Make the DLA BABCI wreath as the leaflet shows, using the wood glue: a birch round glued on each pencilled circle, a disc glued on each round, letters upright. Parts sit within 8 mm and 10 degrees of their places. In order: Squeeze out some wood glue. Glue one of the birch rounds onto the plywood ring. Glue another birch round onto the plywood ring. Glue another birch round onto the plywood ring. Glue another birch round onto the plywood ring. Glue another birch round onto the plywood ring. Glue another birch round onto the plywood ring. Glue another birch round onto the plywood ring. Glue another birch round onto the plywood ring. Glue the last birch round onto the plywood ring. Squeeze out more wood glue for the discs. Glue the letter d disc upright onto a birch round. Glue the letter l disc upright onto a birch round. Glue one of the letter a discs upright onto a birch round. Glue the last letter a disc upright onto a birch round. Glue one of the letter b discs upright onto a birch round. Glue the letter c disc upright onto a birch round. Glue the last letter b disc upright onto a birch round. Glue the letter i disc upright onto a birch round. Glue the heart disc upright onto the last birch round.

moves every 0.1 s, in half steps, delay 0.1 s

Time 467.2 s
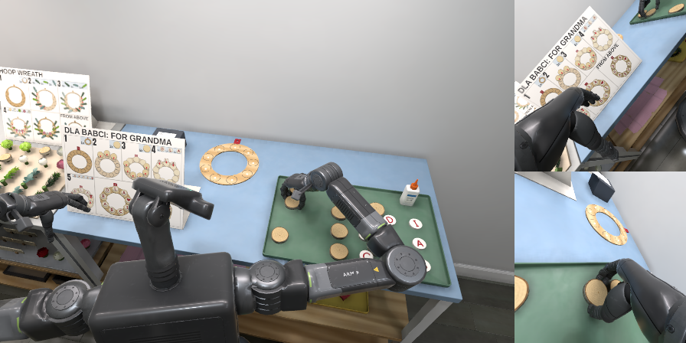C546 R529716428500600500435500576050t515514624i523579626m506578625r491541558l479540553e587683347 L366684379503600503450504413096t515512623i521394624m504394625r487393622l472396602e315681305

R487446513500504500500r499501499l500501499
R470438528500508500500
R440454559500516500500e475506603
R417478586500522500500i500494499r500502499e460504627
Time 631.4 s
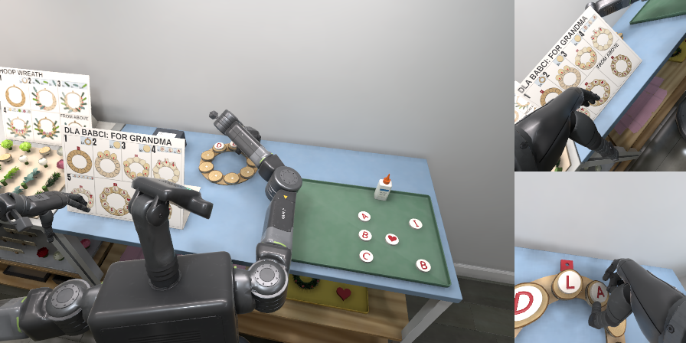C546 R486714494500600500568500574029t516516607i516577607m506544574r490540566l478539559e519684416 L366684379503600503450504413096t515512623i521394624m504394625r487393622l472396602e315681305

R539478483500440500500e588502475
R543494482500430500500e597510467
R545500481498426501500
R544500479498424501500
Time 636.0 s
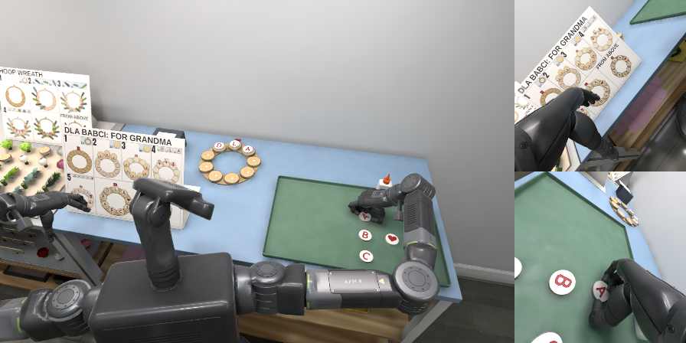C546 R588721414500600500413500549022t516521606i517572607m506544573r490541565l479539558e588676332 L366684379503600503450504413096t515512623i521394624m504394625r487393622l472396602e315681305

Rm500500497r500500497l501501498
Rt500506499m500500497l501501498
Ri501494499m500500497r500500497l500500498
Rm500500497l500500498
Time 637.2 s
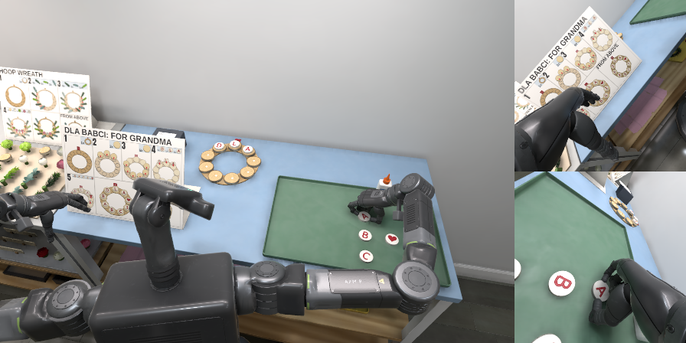C546 R588721414500600500413500549022t517522606i517572608m506545563r490542556l478541551e588676332 L366684379503600503450504413096t515512623i521394624m504394625r487393622l472396602e315681305

R499482498
R496464500
R478444507
R452438518500502500500
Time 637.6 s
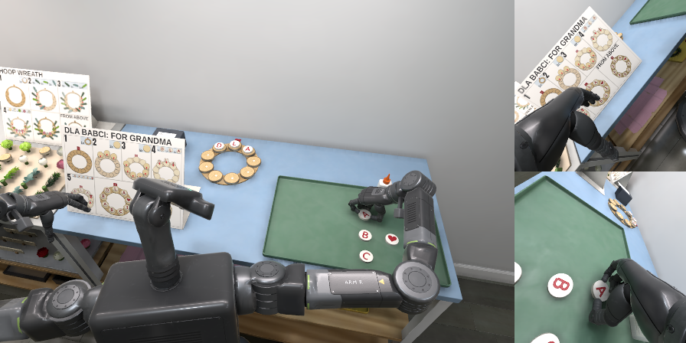C546 R587717414500600500413500550022t517522606i517572608m506545563r490542556l478542551e588676332 L366684379502600503450504413096t515512623i521394624m504394625r487393622l472396602e315681305

R414456536499504498500
R382480549499506498500
R361496557500508500500
R355498559501510502500
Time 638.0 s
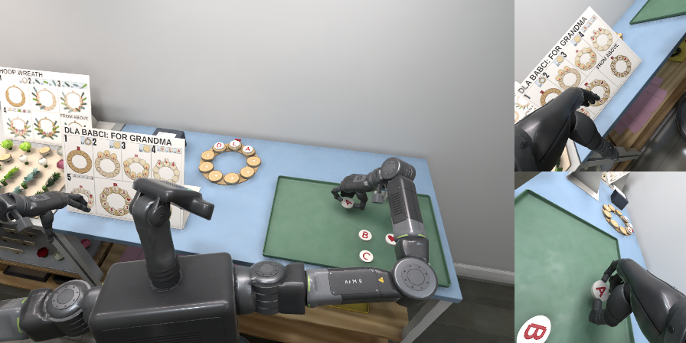C546 R570710421501600500415501552022t517522606i517572608m506545563r490542556l478542551e588677336 L366684379502600503450504413096t515512623i521394624m504394625r487393622l472396602e315681305

R353498560501512502500
R354498561501514502500
R354498561501516502500
R355498559501518502500e474540609
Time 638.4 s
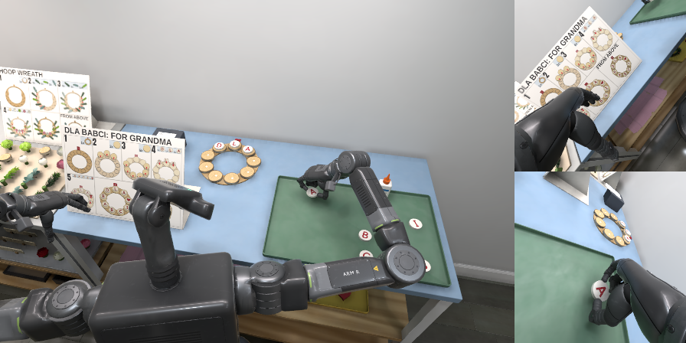C546 R538710434500600500420500560022t517522606i517572608m506545563r490542556l478542551e586685354 L366684379502600503450504413096t515512623i521394624m504394625r487393622l472396602e315681305

R357496558500522500500e465536612
R355496559502524499500e449532622
R355498559501526502500e438526622
R355498559501530502500
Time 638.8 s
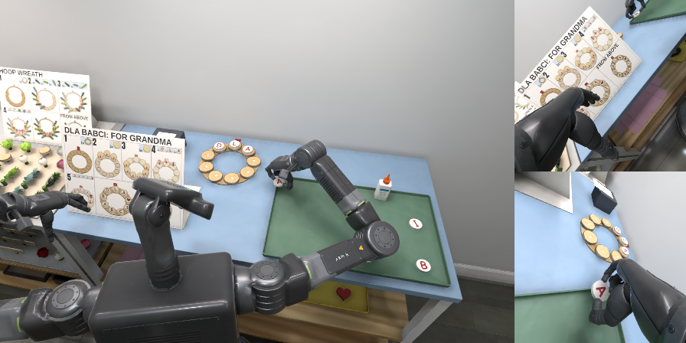C546 R513710444501600500428501570022t517522606i517572608m506545563r490542556l478542551e580690371 L366684379503600503450504413096t515512623i521394624m504394625r487393622l472396602e315681305

R355498559501532502500
R357498558502534499500
R359498558502532499500
R358500559502530499500
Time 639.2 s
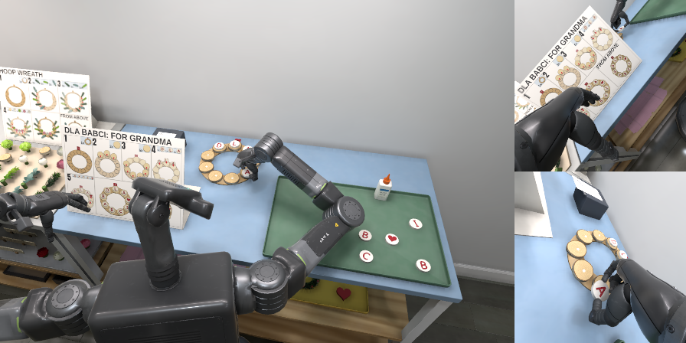C546 R485710455500600499444501583022t517522606i517572608m506545563r490542556l478542551e562693394 L366684379503600503450504413096t515512623i521394624m504394625r487393622l472396602e315681305

R361504557500522500500e376488581
R372506552500516500500
R394506546
R415506535503504501500
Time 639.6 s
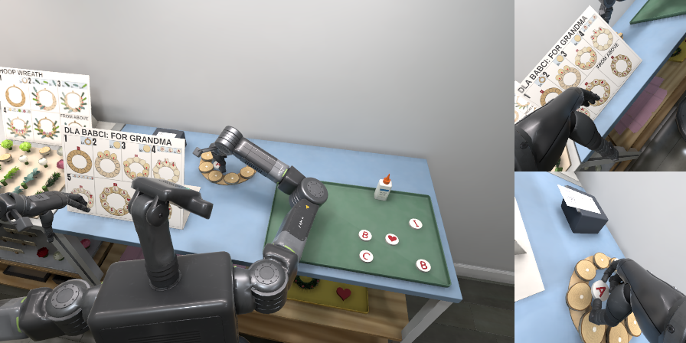C546 R458710465500600499456501590022t517522606i517572608m506545563r490542556l478542551e538691411 L366685379503600503450504413096t515512623i521394624m504394625r487393622l472396602e315681305

R442504525
R464504518
R483502511
hold
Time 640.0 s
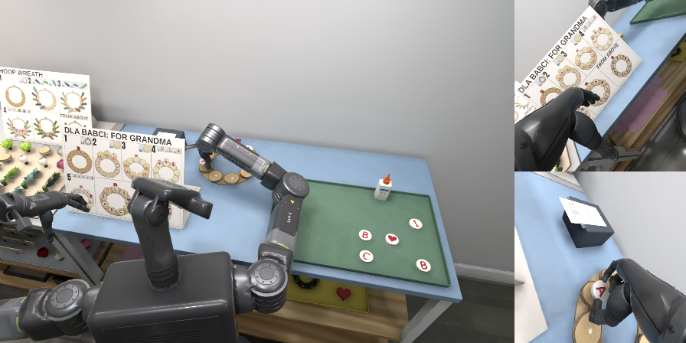C546 R446711470500600500457500590022t517522606i517572608m506545563r490542556l478542551e525690415 L366684379503600503450504413096t515512623i521394624m504394625r487393622l472396602e315681305

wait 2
R503498498
hold
R505498497
hold
R505498497
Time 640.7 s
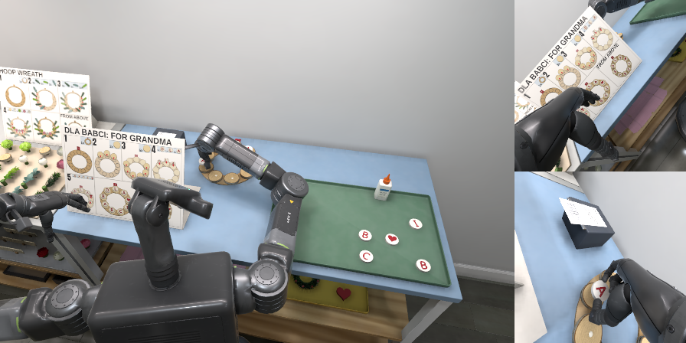C546 R446712470500600500457500590022t517522606i517572608m506545563r490542556l478542551e524690415 L366684379503600503450504413096t515512623i521394624m504394625r487393622l472396602e315681305

hold
hold
hold
R503504498
R503512498500502500500
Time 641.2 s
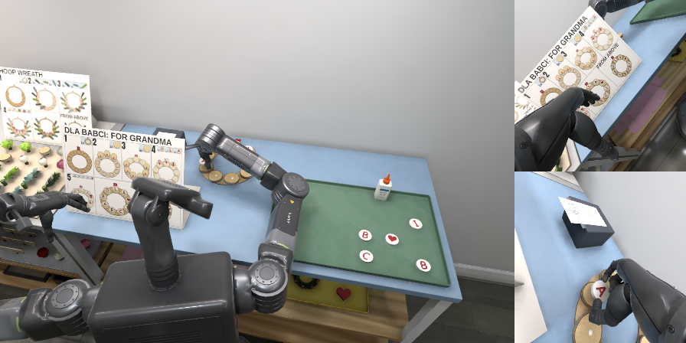C546 R446712470500600500457500590022t517522606i517572608m506545563r490542556l478542551e524690415 L366684379503600503450504413096t515512623i521394624m504394625r487393622l472396602e315681305

R503522498
R503524498
R503522498
R502514499t500504499i501495499
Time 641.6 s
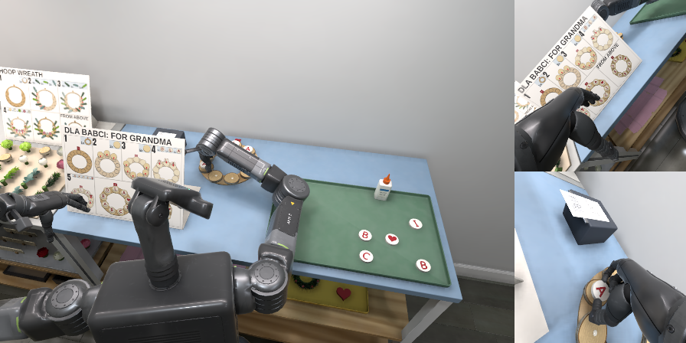C546 R447716470500600500458500591022t517522606i517572608m506545563r490542556l478542551e525692415 L366684379503600503450504413096t515512623i521394624m504394625r487393622l472396602e315681305

R502508499t500501500i500498500
Rt500499500i500501500
Rt500498500
Rt500498500i500502500
Rt498497500i499502500
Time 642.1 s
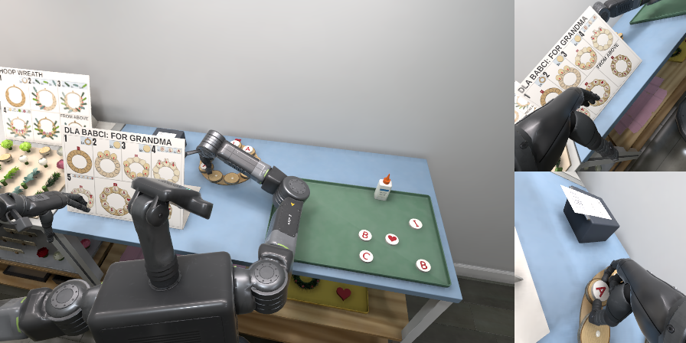C546 R447718470500600500458500591025t517520607i517573608m506545563r490542556l478542551e525694415 L366684379503600503450504413096t515512623i521394624m504394625r487393622l472396602e315681305

Rt499496500i500504500
Rt500498500i500504500
Ri500504500
hold
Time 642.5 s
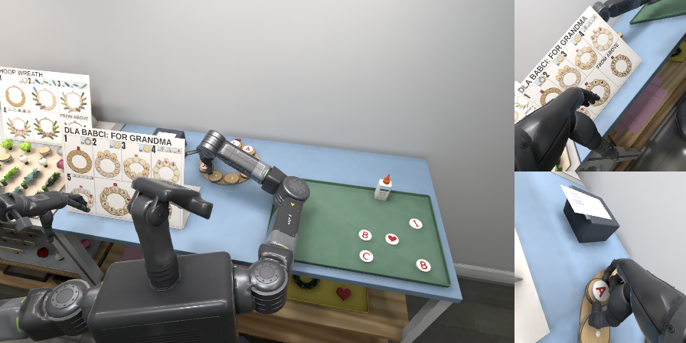C546 R447718470500600500458500591030t516517607i517577608m506545563r490542556l478542551e525694415 L366684379503600503450504413096t515512623i521394624m504394625r487393622l472396602e315681305

Ri499502500
Ri499501500
Ri500499500m500499504r500499502l500498502
hold
Rl500500501
Ri500499500r500500502l501500501
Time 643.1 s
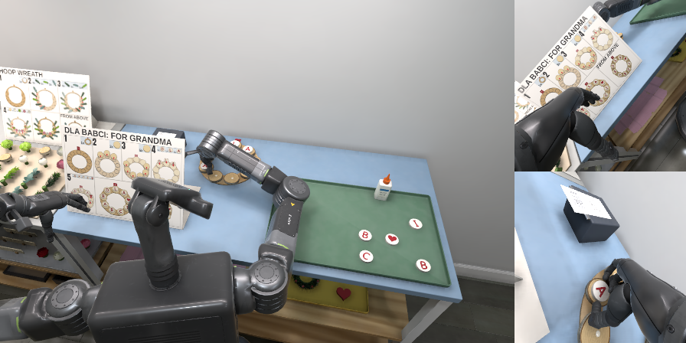C546 R447718470500600500458500591030t516517607i516578608m506544566r490541558l478540552e525694415 L366684379503600503450504413096t515512623i521394624m504394625r487393622l472396602e315681305

R503490498
R503474498i500499500r500500501
R521460496t500499500i500501500m500500503r500500502l500500503
R552452493500498500500m500500505r500498503l500499503e537476491
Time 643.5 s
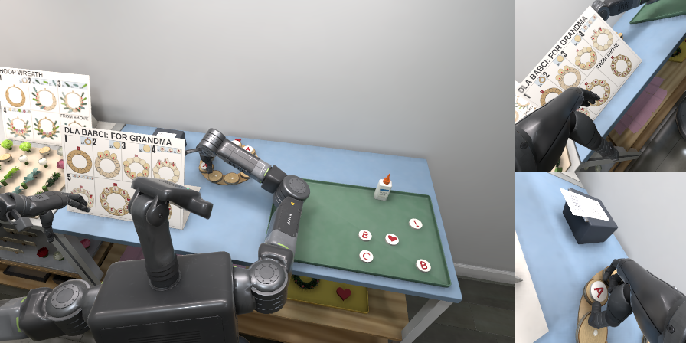C546 R448714470500600500458500591029t516517607i516578608m506544567r490541560l479540554e525692415 L366684379503600503450504413096t515512623i521394624m504394625r487393622l472396602e315681305

R593462491500496500500m500500506r500498503l500499503e573484477
R627476488500496500500r500499503l501499503e600496463
R646494484498494501500m500500503l500500502e612510448
R653498484498494501500r500500502l500500502
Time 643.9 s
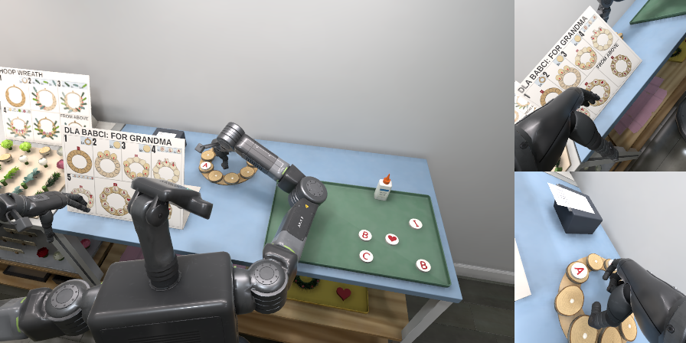C546 R466709469500600501456500590030t516516607i516579608m506544573r491540563l479539558e537690411 L366685379503600503450504413096t515512623i521394624m504394625r487393622l472396602e315681305

R654496481500494500500
R655498475499494498500r500500502l500500501
R652498470499494498500
R650498464500494500500
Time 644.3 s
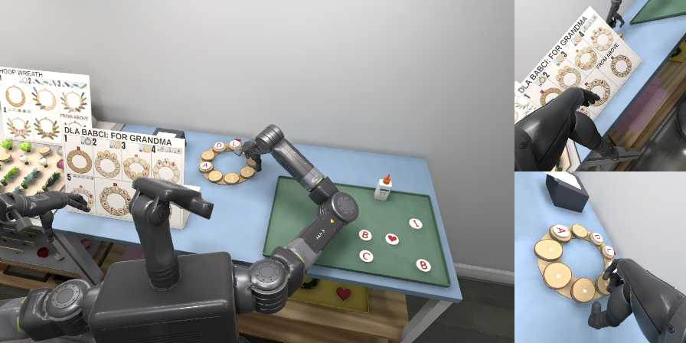C546 R496709465500600500452500588030t516516607i516579608m506544574r491539566l478539559e559692398 L366684379503600503450504413096t515512623i521394624m504394625r487393622l472396602e315681305

R646500457498494501500e580490402
R643498450498492501500
R642498441500492500500
R639500431499494498500
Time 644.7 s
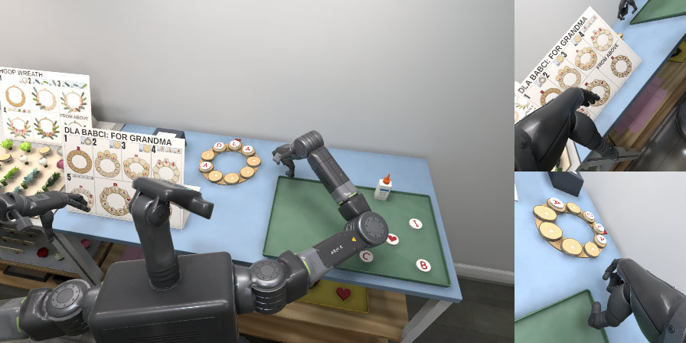C546 R524709457500600500448500585030t516516607i516579608m506544574r491540566l478539559e575691379 L366684379503600503450504413096t515512623i521394624m504394625r487393622l472396602e315680304

R633498423499494498500
R626496415498494501500
R621498407500492500500
R617498397500494500500e518450371
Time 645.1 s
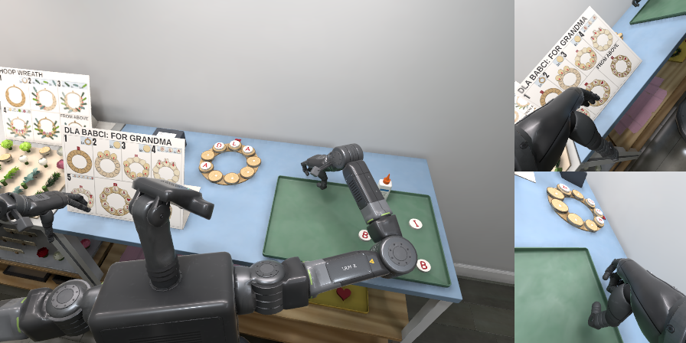C546 R550709443500600500445500583030t516516607i516579608m506544574r491540566l478539559e585685356 L366684379503600503450504413096t515512623i521394624m504394625r487393622l472396602e315680304

R608498389499494498500
R599496383498494501500
R594498379498492501500
R592498376500492500500
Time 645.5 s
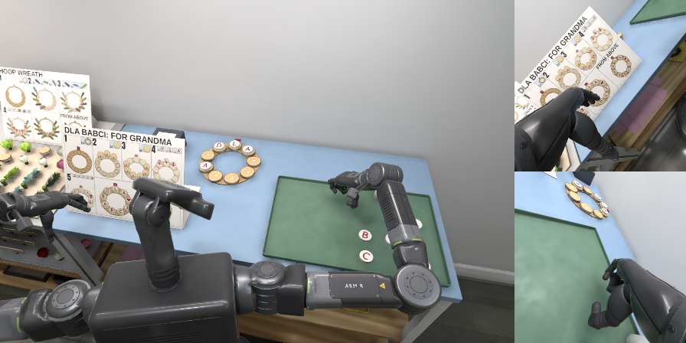C546 R571709422500600500441500581030t516516607i516579608m506544574r491540566l478539559e588676331 L366684379503600503450504413096t515512623i521394624m504394625r487393622l472396602e315680305

R592498376499494498500
R590498377499494498500
R591500378497494499500
R595502381498494501500
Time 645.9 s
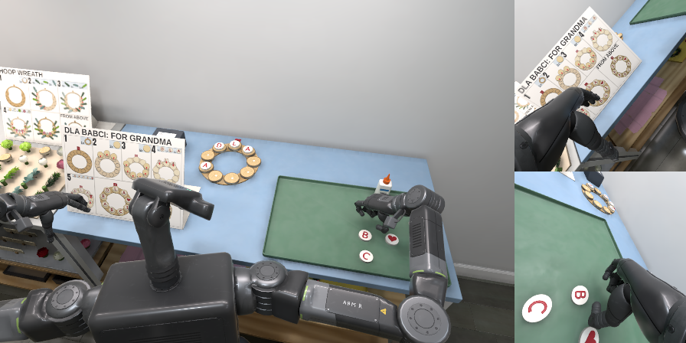C546 R589709398500600501438499578030t516516607i516579608m506544574r491540566l478539559e583672311 L366684379503600504450504413096t515512623i521394624m504394625r487393622l472396602e315680305

R599506390
R602510403497496499500
R596514423
R586514441
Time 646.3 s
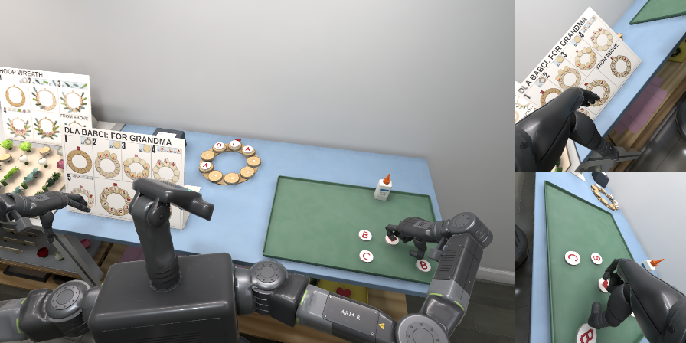C546 R611711376500600501435499576030t516516607i516579608m506544574r491540566l478539559e580674302 L366684379503600504450504413096t515512623i521394624m504394625r487393622l472396602e315680305

R565512461
R545508474
R526504486
hold
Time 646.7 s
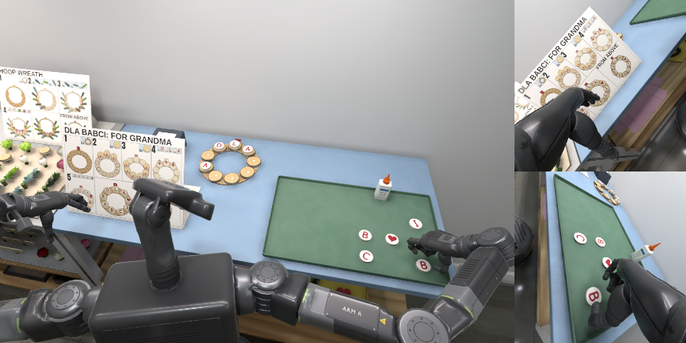C546 R621713370500600500435499576030t516516607i516579608m506544574r491540566l478539559e582674305 L367684379503600504450504413096t515512623i521394624m504394625r487393622l472396602e315680305

hold
hold
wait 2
R497498502
R496498505
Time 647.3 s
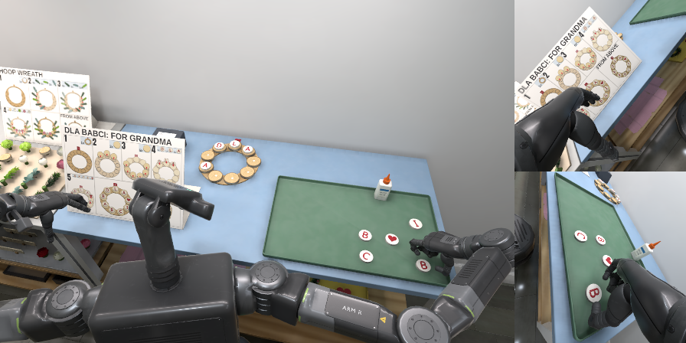C546 R622713369500600500435500576030t516516607i516579608m506544574r491540566l478539559e582674306 L366684379502600504450504413096t515512623i521394624m504394625r487393622l472396602e315680305

R495498503
hold
R498498501
hold
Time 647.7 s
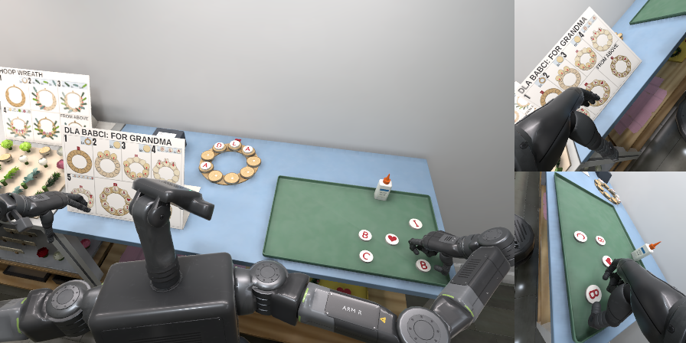C546 R621713370500600500435500576030t516516607i516579608m506544574r491540566l478539559e582674306 L366684379502600504450504413096t515512623i521394624m504394625r487393622l472396602e315680305

hold
R498510501
R499524498
R499530498
R500528500
R498522501
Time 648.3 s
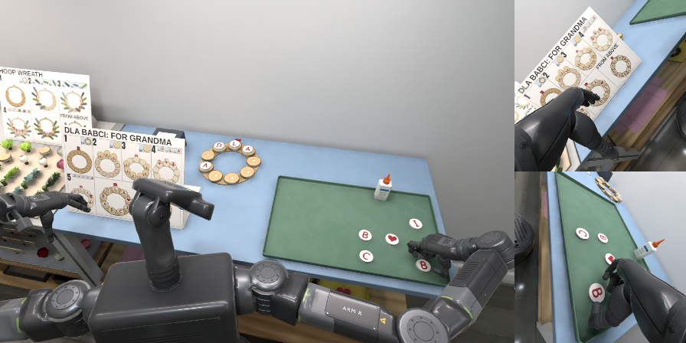C546 R621717369500600500435500576030t516516607i516579608m506544574r491540566l478539559e582676305 L366684379503600504450504413096t515512623i521394624m504394625r487393622l472396602e315680305

R498516501t500502500i500497500
Rt500505500i500495500
Ri500495500
Rt500505500i500495500
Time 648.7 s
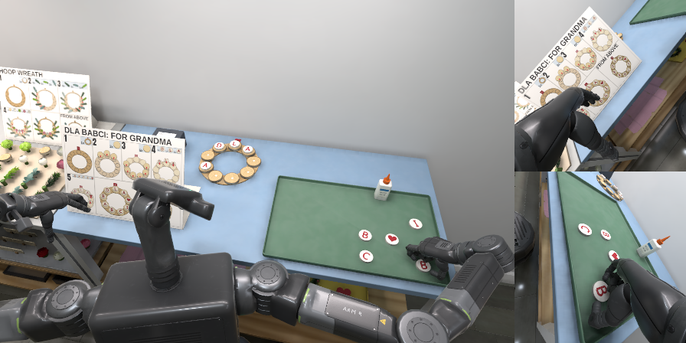C546 R621721369500600500435500576026t516519607i516575608m506544574r491540566l478539559e582677305 L366684379503600504450504413096t515512623i521394624m504394625r487393622l472396602e315680305

Ri501495500
Rt500498500i500499500
Rt500500499i500497499m500500499r499501499
Rt501504498i501496498m500500497r500500497l501501498
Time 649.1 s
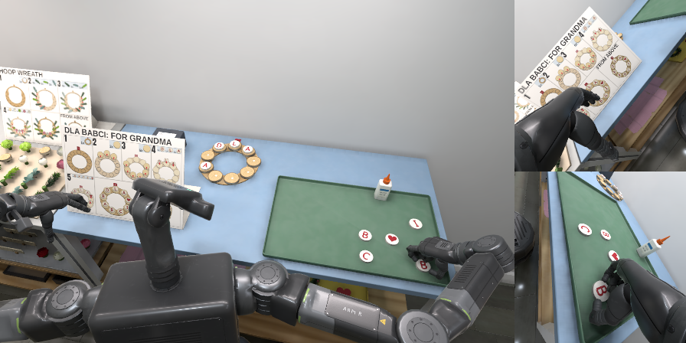C546 R621721370500600500435500576023t516520607i517572608m506544574r491540566l478539559e582677305 L366684379502600504450504413096t515512623i521394624m504394625r487393622l472396602e315680305

Rt501506498i501495498r500500497
Ri501494498m500500497r500500497l501501497
Rt500507499m500500497r500500497
Rm500500497r500500497l500500498
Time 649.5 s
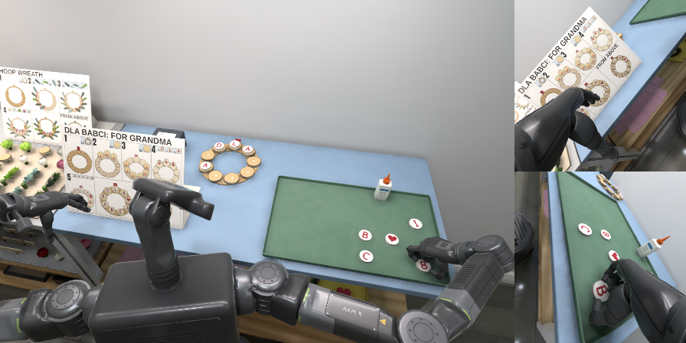C546 R622721369500600500435500576022t517521606i517571607m506544571r490540563l479540557e582677305 L366684379502600504450504413096t515512623i521394624m504394625r487393622l472396602e315680305

Rm500500497r500500497l500500498
Ri501493498m500500497r500500497l500500498
R498490501
R498474501m500500497r500501498l500501498
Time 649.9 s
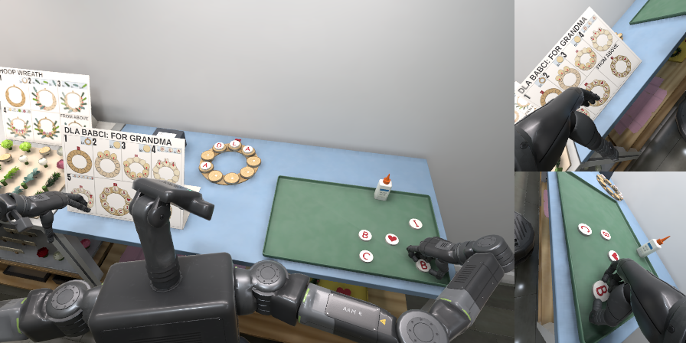C546 R621721369500600500435500576022t516521607i517571607m506544567r490540559l479540554e582677305 L366684379502600504450504413096t515512623i521394624m504394625r487393622l472396602e315680305

R489456509
R474440523
R447444550m500501498r499501499l500501499
R419466577500502500500
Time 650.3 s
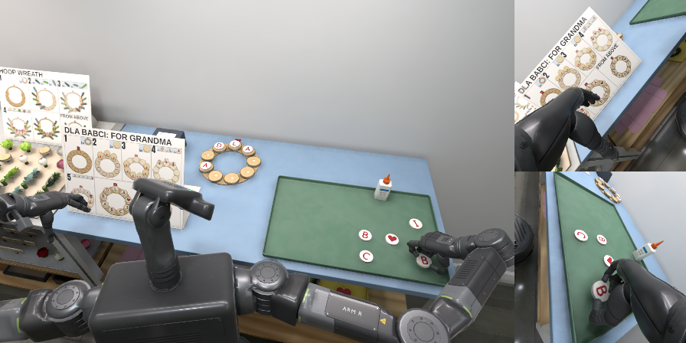C546 R619712372500600500435500576022t516521607i517571607m506544564r490541557l478541552e582674305 L367684379502600504450504413096t515512623i521394624m504394625r487393622l472396602e315680305

R396488601
R389498608r500501499l500500499
R384498609501502502500
R383498607
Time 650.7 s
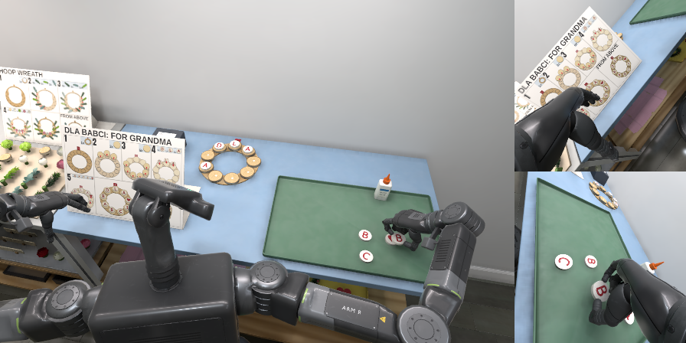C546 R602710388501600499436501577022t516521607i517571607m506545563r490542557l478542551e582673307 L366684379502600504450504413096t515512623i521394624m504394625r487393622l472396602e315680305

R380498606503502501500
R381500604502502499500
R378500603
R379498600501504502500
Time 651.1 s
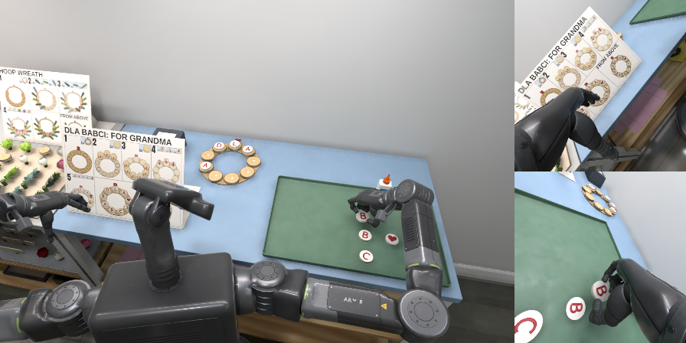C546 R579710408501600499437501577022t516521607i517571607m506545563r490542556l478542551e585673317 L366684379502600504450504413096t515512623i521394624m504394625r487393622l472396602e315680305

R377498597
R373498595
R371500591
R371498588503502501500
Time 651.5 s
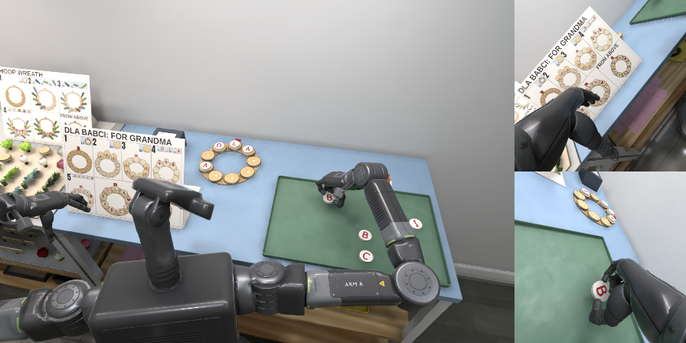C546 R555710427500600499438501578022t516521607i517571607m506545563r490542556l478542551e588677336 L366684379502600504450504413096t515512623i521394624m504394625r487393622l472396602e315680305

R368498583
R369496581502504499500
R366498576e447544640
R363496575e433530637
